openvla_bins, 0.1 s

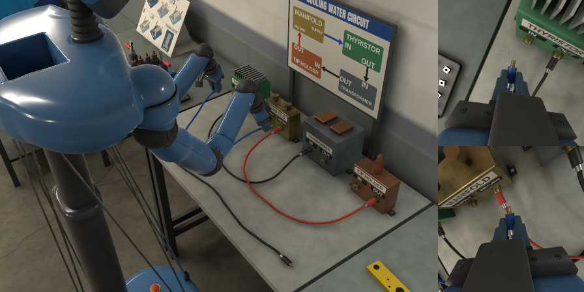R 177 -76 1851, 35 53 77, 31 71 -63, 17. L -10 -248 2076, 22 52 83, 76 44 -48, 17. Base. Camera 1223, -6 -78 -63

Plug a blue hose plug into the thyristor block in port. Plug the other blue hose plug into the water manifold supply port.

120 124 144 129 118 121 0 131 133 132 129 137 136 0 128 128 128
